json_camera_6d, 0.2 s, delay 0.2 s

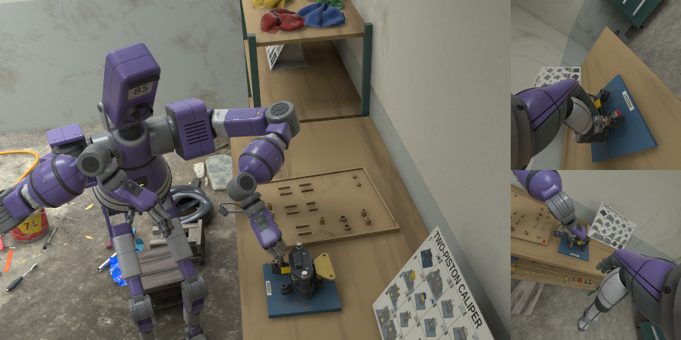R -274 140 1499, 8 83 56, 94 11 -31, 96, tips 15 -12 123, 21 106 124, 4 106 125, -13 107 122. L 67 241 1618, 47 69 55, -26 -49 84, 4, tips 16 -32 124, 16 -59 125, 7 -44 72, -10 -40 63. Base. Camera 2014, -7 -83 -55
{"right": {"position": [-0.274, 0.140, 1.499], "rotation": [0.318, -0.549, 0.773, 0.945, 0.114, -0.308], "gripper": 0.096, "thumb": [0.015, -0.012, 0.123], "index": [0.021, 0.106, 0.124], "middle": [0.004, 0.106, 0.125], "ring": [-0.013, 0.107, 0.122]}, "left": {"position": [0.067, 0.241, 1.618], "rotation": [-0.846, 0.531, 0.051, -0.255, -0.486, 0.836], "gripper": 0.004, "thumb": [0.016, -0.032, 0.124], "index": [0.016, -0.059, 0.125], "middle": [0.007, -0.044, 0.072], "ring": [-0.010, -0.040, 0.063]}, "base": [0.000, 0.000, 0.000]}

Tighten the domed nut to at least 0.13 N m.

{"right": {"position": [-0.274, 0.140, 1.499], "rotation": [0.318, -0.549, 0.773, 0.945, 0.115, -0.308], "gripper": 0.096, "thumb": [0.015, -0.012, 0.123], "index": [0.021, 0.106, 0.124], "middle": [0.004, 0.106, 0.125], "ring": [-0.013, 0.107, 0.122]}, "left": {"position": [0.066, 0.240, 1.620], "rotation": [-0.810, 0.183, 0.557, 0.415, -0.493, 0.765], "gripper": 0.000, "thumb": [0.016, -0.047, 0.118], "index": [0.019, -0.042, 0.119], "middle": [0.007, -0.044, 0.067], "ring": [-0.010, -0.040, 0.059]}, "base": [0.000, 0.000, 0.000]}
